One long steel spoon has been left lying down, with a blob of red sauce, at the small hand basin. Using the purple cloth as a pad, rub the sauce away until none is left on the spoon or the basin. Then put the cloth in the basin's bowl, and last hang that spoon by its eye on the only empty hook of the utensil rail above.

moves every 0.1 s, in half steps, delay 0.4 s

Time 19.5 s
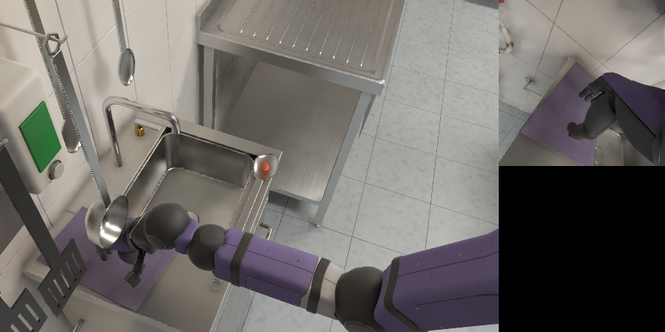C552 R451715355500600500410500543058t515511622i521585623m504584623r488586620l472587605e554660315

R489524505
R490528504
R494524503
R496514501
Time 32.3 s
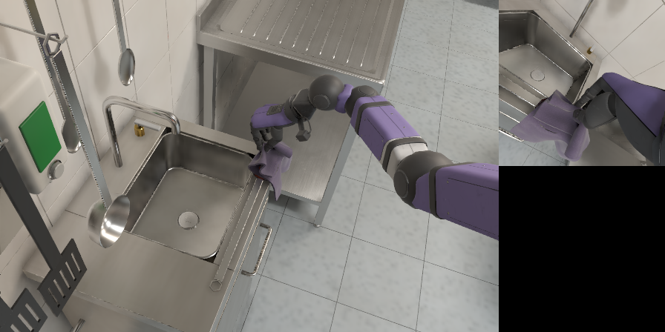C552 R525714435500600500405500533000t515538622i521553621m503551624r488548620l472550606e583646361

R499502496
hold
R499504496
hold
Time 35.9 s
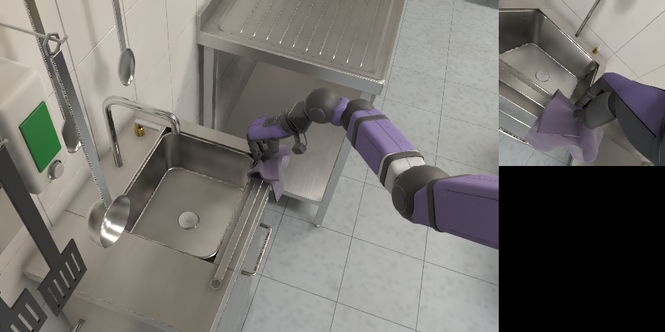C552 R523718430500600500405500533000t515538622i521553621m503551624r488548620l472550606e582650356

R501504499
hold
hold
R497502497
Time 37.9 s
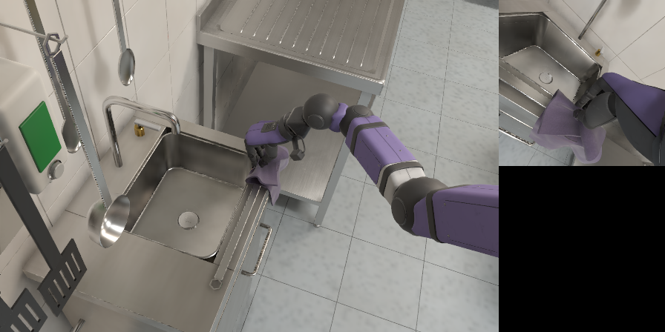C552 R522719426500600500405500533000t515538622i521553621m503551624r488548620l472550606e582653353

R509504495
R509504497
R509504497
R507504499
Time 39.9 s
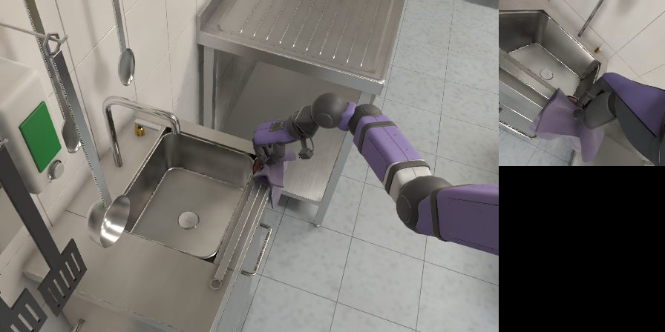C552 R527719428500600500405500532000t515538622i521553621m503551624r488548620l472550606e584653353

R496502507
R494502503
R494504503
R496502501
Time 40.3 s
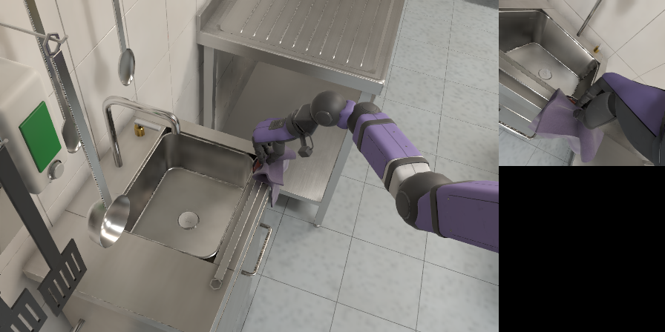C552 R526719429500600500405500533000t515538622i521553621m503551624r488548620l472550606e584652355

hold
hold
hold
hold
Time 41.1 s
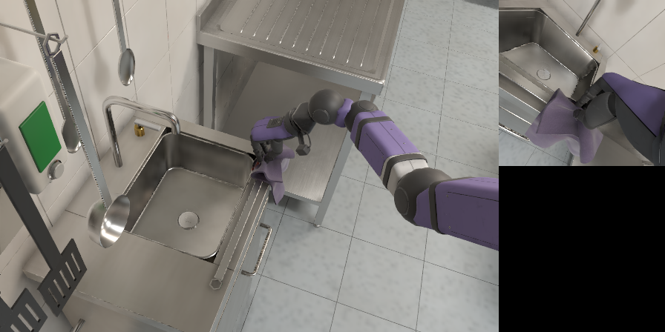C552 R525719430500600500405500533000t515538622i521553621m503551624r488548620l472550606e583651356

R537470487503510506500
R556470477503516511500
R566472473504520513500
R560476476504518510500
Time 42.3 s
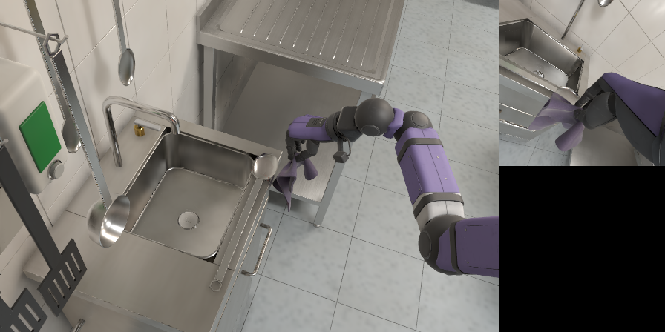C552 R543707423491599505413490548000t515539622i521553621m503552624r488548620l472550606e594661340

hold
hold
hold
hold
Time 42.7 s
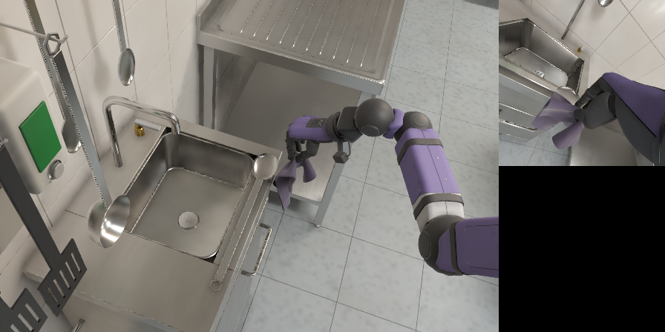C552 R543707422491599505413490548000t515539622i521553621m503552624r488548620l472550606e594661340

hold
hold
hold
hold
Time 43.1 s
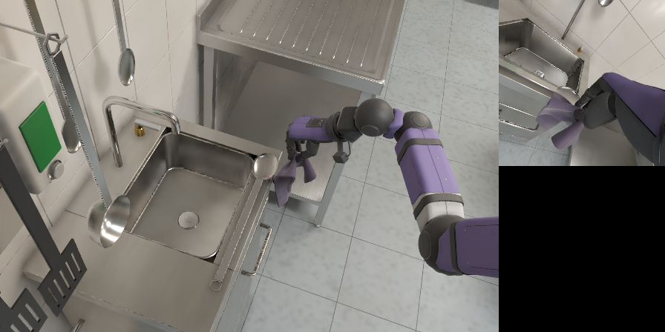C552 R543707422491599505413490548000t515539622i521553621m503552624r488548620l472550606e594661340

hold
hold
hold
hold
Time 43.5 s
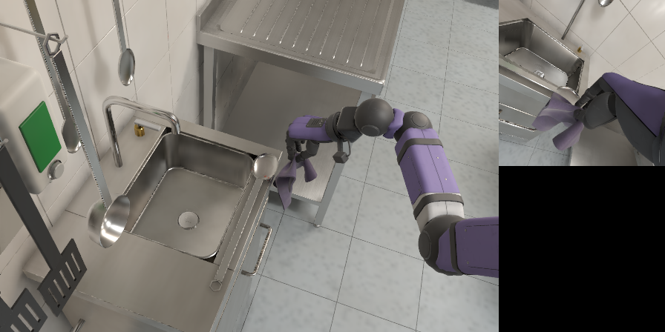C552 R543707422491599505413490548000t515539622i521553621m503552624r488548620l472550606e594661340

hold
hold
hold
hold
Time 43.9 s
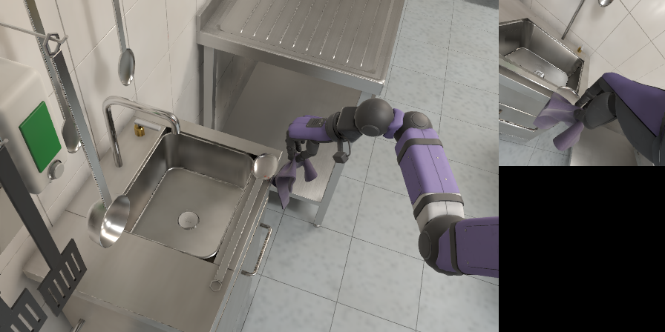C552 R543707422491599505413490548000t515539622i521553621m503552624r488548620l472550606e594661340

hold
hold
hold
hold
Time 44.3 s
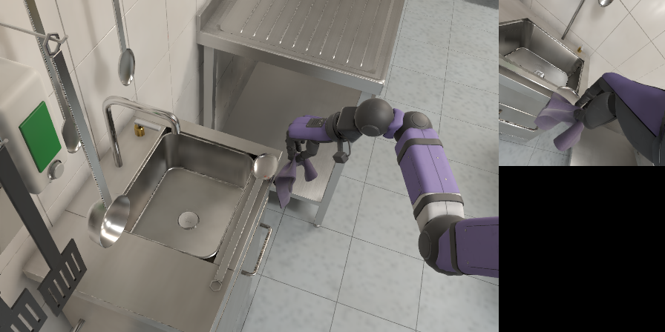C552 R543707422491599505413490548000t515539622i521553621m503552624r488548620l472550606e594661340

R477504497497494497500
R452510493496488493500
R437512492497484491500
R439514489497482491500
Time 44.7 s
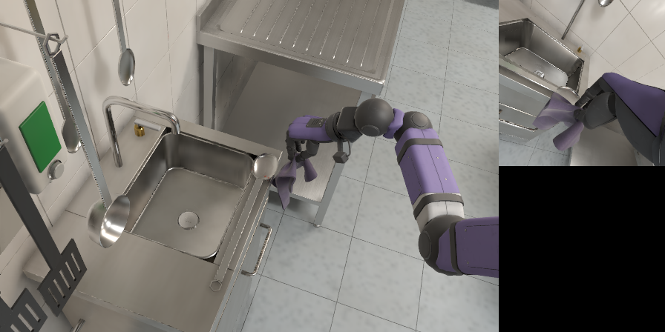C552 R543707422491599505413490548000t515539622i521553621m503552624r488548620l472550606e594661340

R446516490497484491500
R458520493497488494500
R475524494499492496500
R490526498
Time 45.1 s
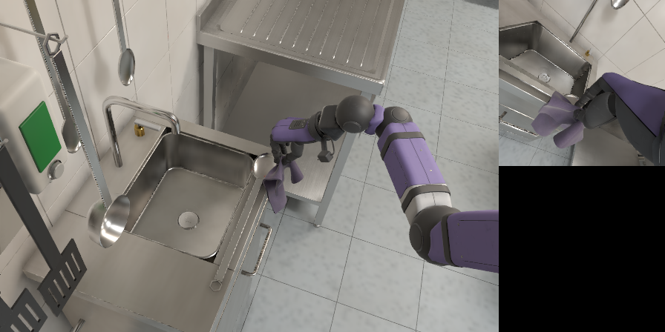C552 R533709421496600502408495540000t515539622i521553621m503551624r488548620l472550606e590660344

R499526499
R501526499
R500516500500500500500
hold
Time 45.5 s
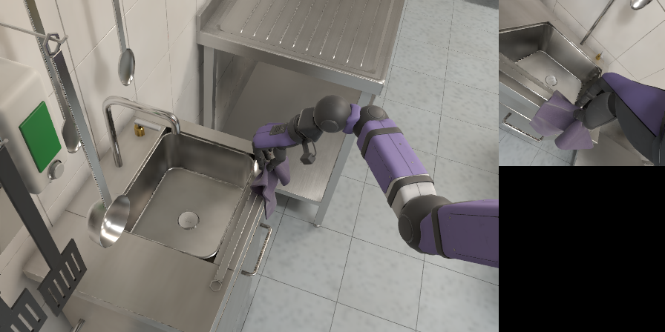C552 R526714420500600500405500532000t515539622i521553621m503551624r488548620l472550606e585657347

hold
hold
hold
hold
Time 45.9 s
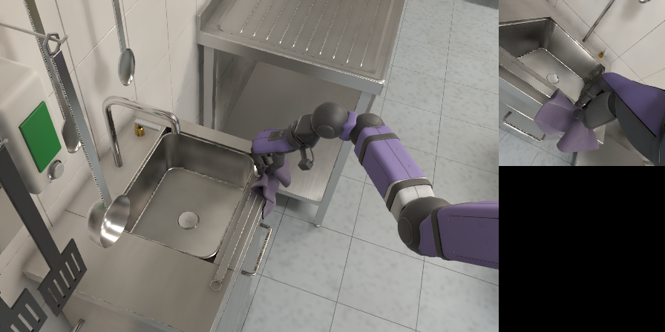C552 R525718420500600500405500533000t515539622i521553621m503551624r488548620l472550606e585657346

hold
R500502500
R500504500
hold
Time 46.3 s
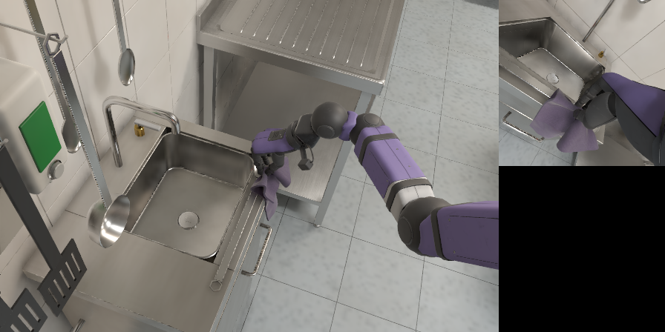C552 R525718420500600500405500533000t515539622i521553621m503551624r488548620l472550606e585657346

hold
R500504500
hold
hold
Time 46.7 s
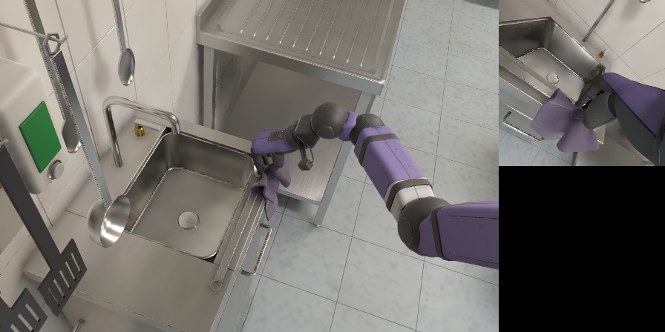C552 R525718420500600500405500533000t515539622i521553621m503551624r488548620l472550606e585657346

hold
R501504499
hold
hold
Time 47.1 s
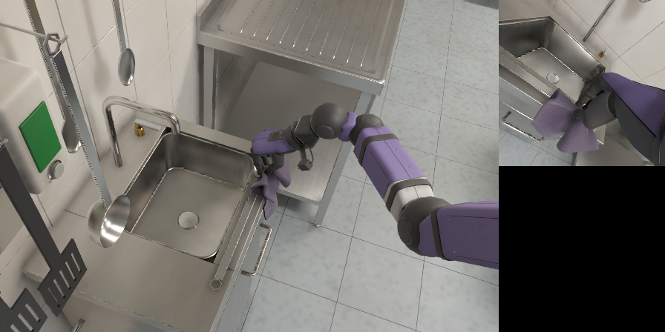C552 R525718420500600500405500533000t515539622i521553621m503551624r488548620l472550606e585657346

hold
hold
hold
hold
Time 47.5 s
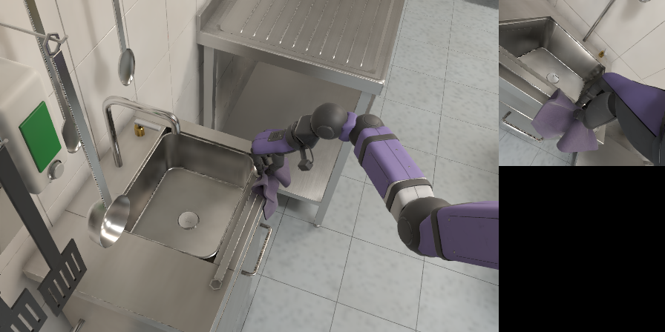C552 R525718420500600500405500532000t515539622i521553621m503551624r488548620l472550606e585657346

hold
R501506499
R501504499
R503504500
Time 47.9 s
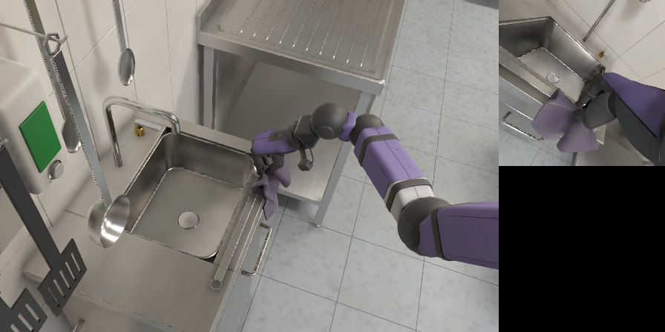C552 R525718420500600500405500532000t515539622i521553621m503551624r488548620l472550606e585657346

hold
R500504503
R499504501
R496504498
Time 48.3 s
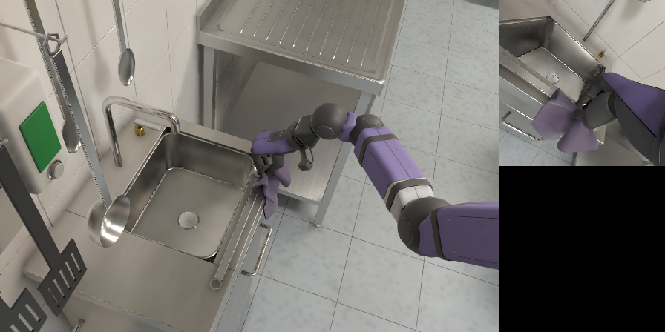C552 R525718420500600500405500532000t515539622i521553621m503551624r488548620l472550606e585657346

R496504493
R497504489
R502504490
R503506497
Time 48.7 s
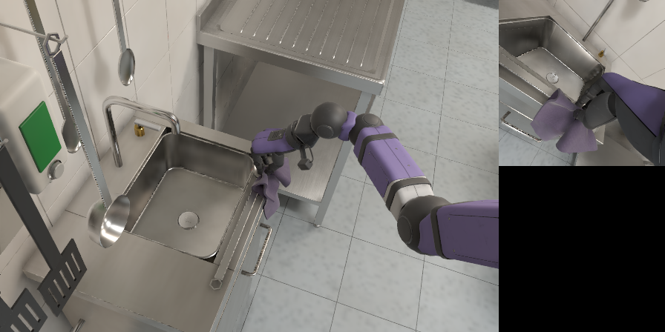C552 R525718420500600500405500533000t515539622i521553621m503551624r488548620l472550606e585657347

R506506503
hold
R503504500
hold
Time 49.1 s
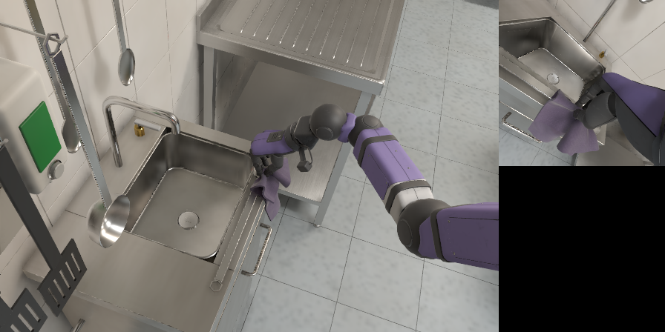C552 R525718419500600501405500532000t515539622i521553621m503551624r488548620l472550606e585658345

hold
hold
R500498500
R499490501
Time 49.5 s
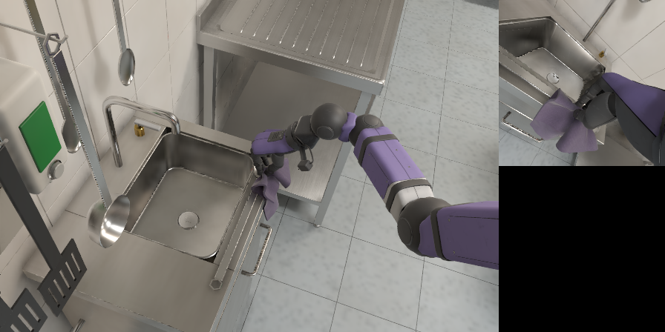C552 R525719420500600500405500532000t515539622i521553621m503551624r488548620l472550606e585658346

R494486506
R486488514
R478494521
R474498522
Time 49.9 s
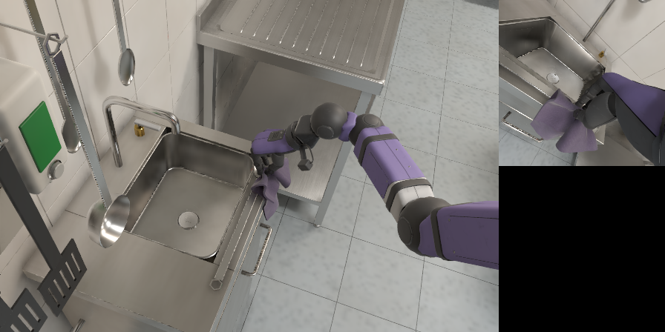C552 R525718420500600500405500533000t515539622i521553621m503551624r488548620l472550606e585657346

R474502522
R481510515
R493514507
R499512501
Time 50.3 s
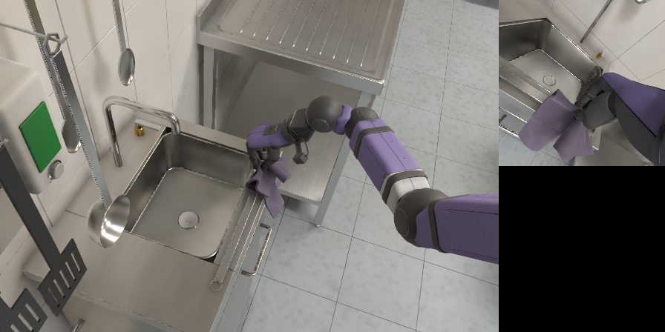C552 R522716423500600500405500533000t515539622i521553621m503551624r488548620l472550606e583655349

hold
hold
hold
hold
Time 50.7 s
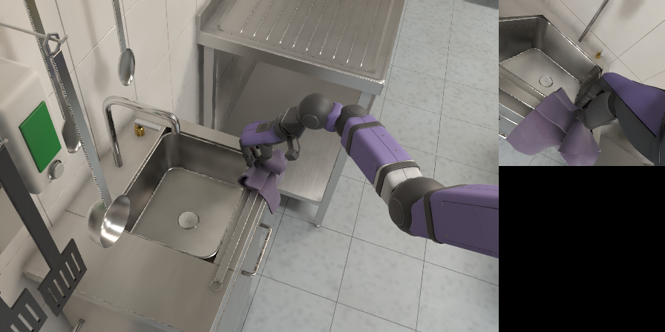C552 R519718425500600500405500533000t515539622i521553621m503551624r488548620l472550606e581653352

hold
R501502499
R501504499
hold
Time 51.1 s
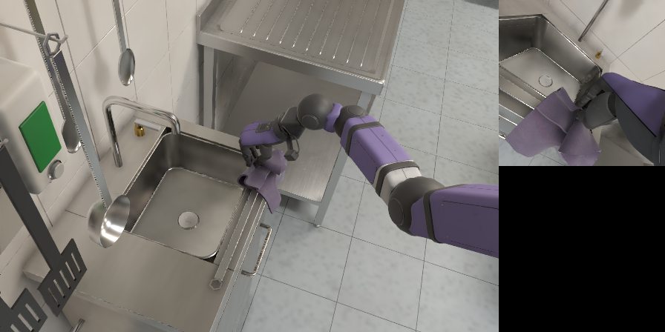C552 R519718426500600500405500533000t515539622i521553621m503551624r488548620l472550606e581652352

hold
R500504500
hold
R501504499
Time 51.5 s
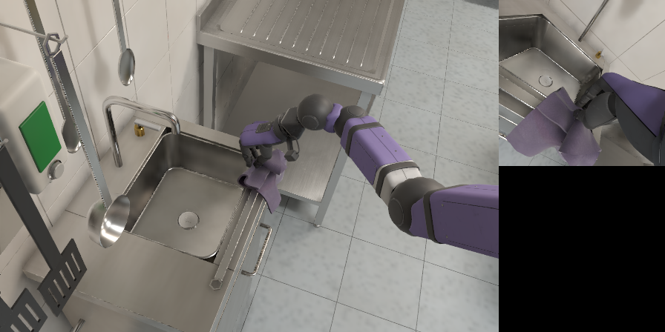C552 R519718426500600500405500533000t515539622i521553621m503551624r488548620l472550606e581653352

hold
hold
hold
hold
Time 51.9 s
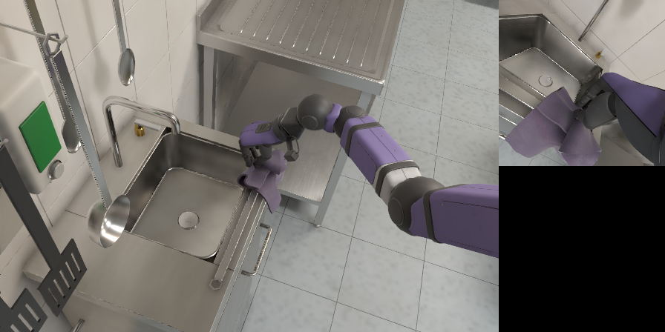C552 R519719426500600500405500533000t515539622i521553621m503551624r488548620l472550606e581652352

R501506499
hold
R501504499
hold
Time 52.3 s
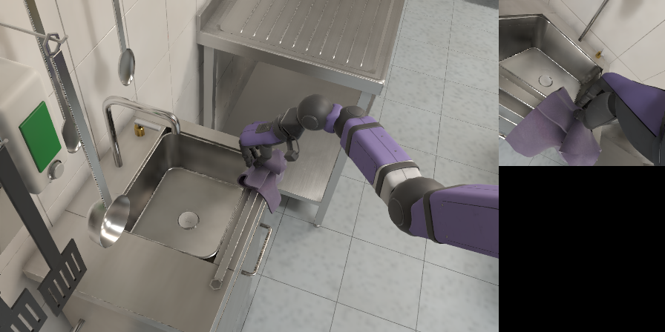C552 R519719426500600500405500533000t515539622i521553621m503551624r488548620l472550606e581653352

hold
hold
hold
R503504500
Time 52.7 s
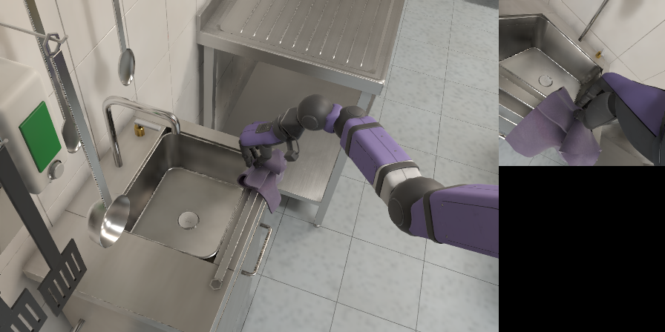C552 R519719426500600500405500533000t515539622i521553621m503551624r488548620l472550606e581653352

R503504503
R504504507
R505504509
R505502509
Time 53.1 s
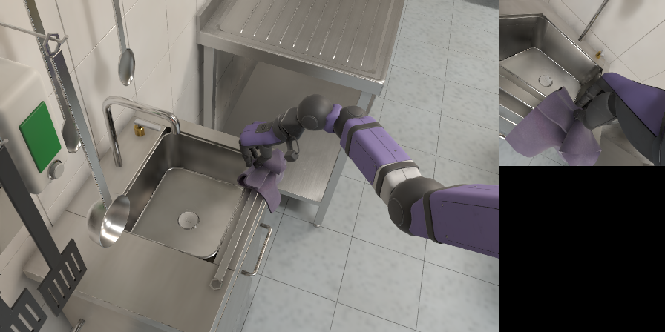C552 R519719426500600500405500532000t515539622i521553621m503551624r488548620l472550606e581653352

R504504507
R504504507
R504502507
R505504509
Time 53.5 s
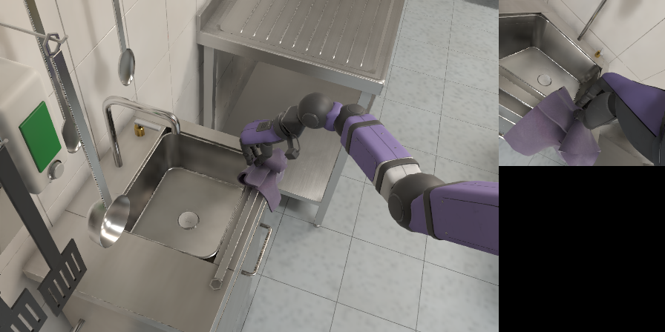C552 R519719427500600500405500532000t515539622i521553621m503551624r488548620l472550606e581652354

R505504509
R505502509
R504504507
R504504507
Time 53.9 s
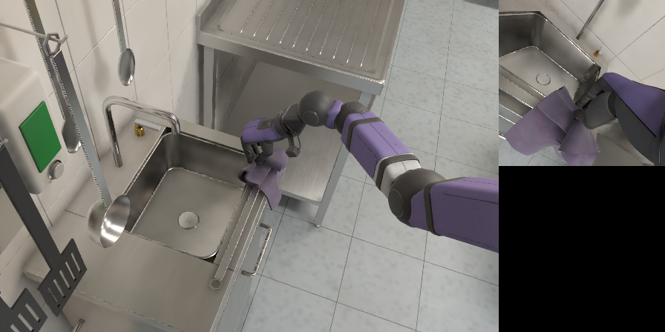C552 R520719429500600500405500532000t515539622i521553621m503551624r488548620l472550606e581650355

R504502507
R504504507
hold
R503502500
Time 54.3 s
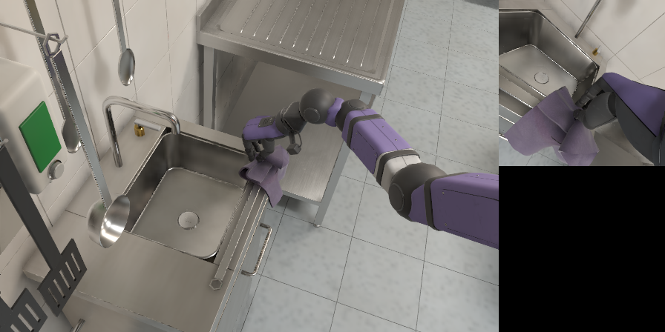C552 R520719431500600500405500533000t515539622i521553621m503551624r488548620l472550606e581649357

hold
hold
hold
hold
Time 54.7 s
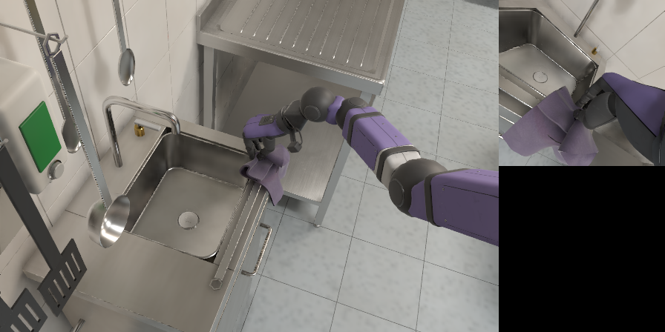C552 R521719432500600500405500532000t515539622i521553621m503551624r488548620l472550606e581648358

R507486496
R516470493500502500500
R534466487500506503500
R551470481501510507500
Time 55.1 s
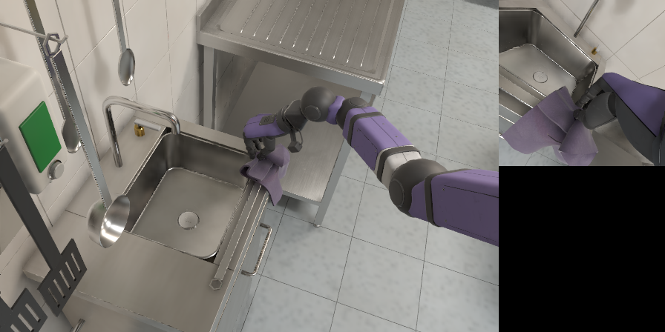C552 R521718432500600500405500533000t515539622i521553621m503551624r488548620l472550606e581648358

R573474472503516509500
R583474468504520510500
R573478472504518510500
R551484478501512507500
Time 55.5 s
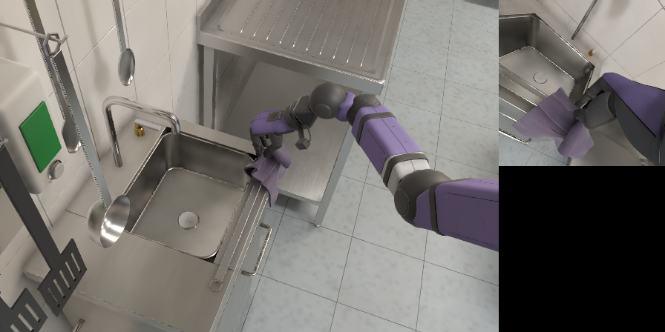C552 R526713430498600501406498535000t515539622i521553621m503551624r488548620l472550606e584651355

R526492489500506503500
R509498497
hold
hold
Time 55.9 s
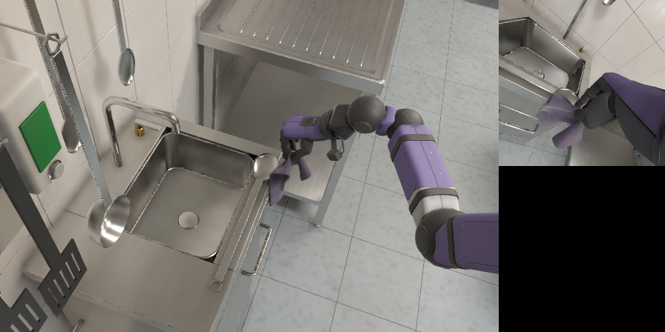C552 R541708424492600505412490547000t515539622i521553621m503551624r488548620l472550606e593660343

hold
hold
hold
hold
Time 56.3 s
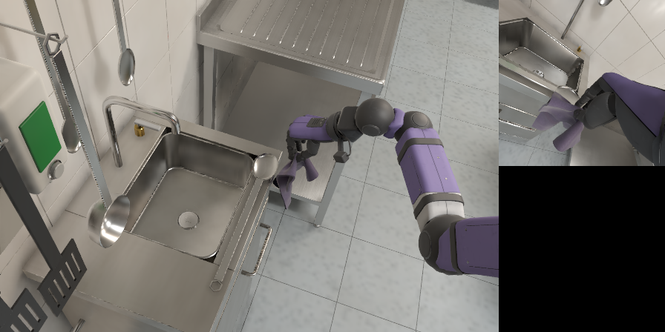C552 R543707423491599505413490548000t515539622i521553621m503551624r488548620l472550606e594661340

hold
hold
hold
hold
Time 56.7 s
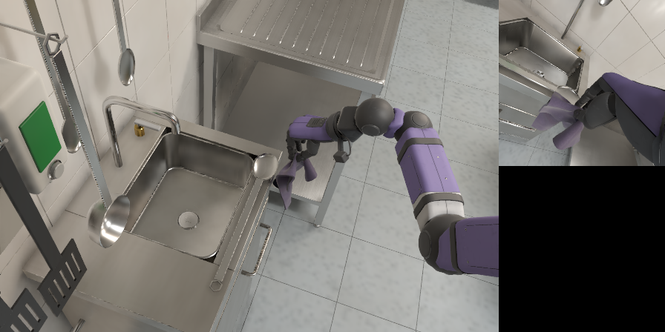C552 R543707423491600505413490548000t515539622i521553621m503551624r488548620l472550606e594661341

hold
hold
hold
hold
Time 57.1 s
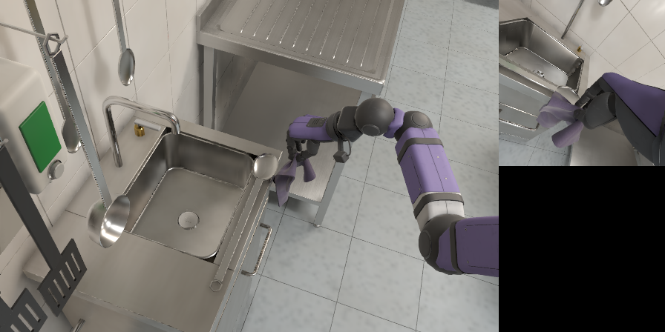C552 R543707423491600505413490548000t515539622i521553621m503551624r488548620l472550606e594661341

hold
hold
hold
hold
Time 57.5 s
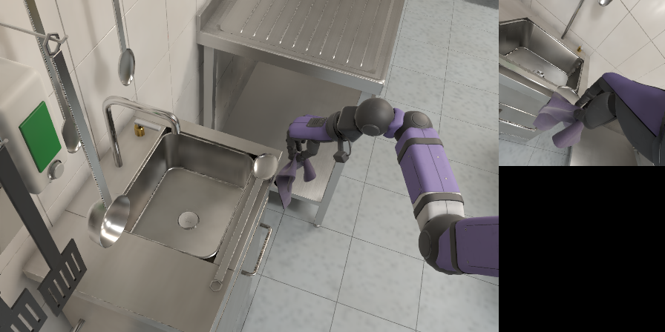C552 R543707423491600505413490548000t515539622i521553621m503551624r488548620l472550606e594661341

hold
hold
hold
hold
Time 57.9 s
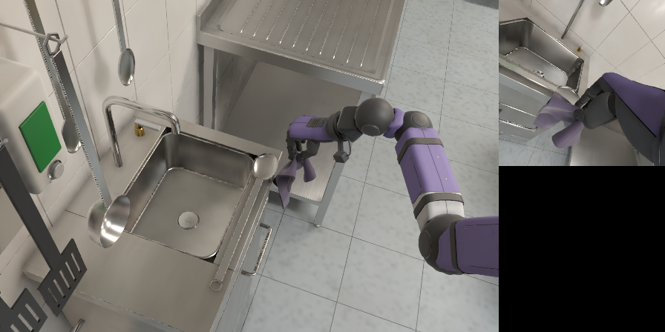C552 R543707423491600505413490548000t515539622i521553621m503551624r488548620l472550606e594661341

hold
hold
hold
hold
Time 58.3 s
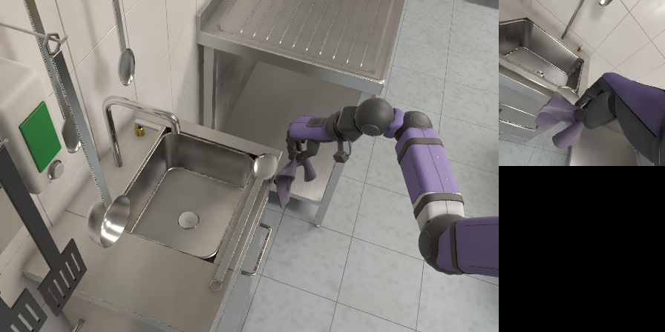C552 R543707423491600505413490548000t515539622i521553621m503551624r488548620l472550606e594661341

hold
hold
hold
hold
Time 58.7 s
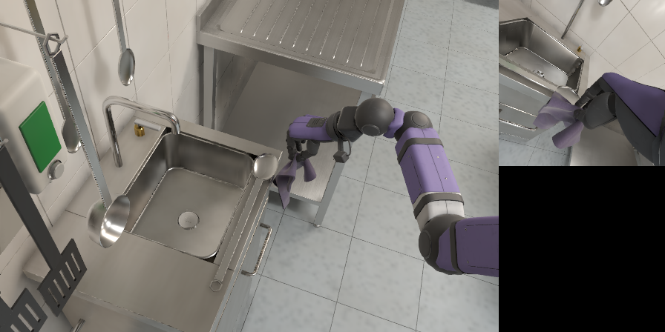C552 R543707423491600505413490548000t515539622i521553621m503551624r488548620l472550606e594661341

hold
hold
hold
R507504493504504507500
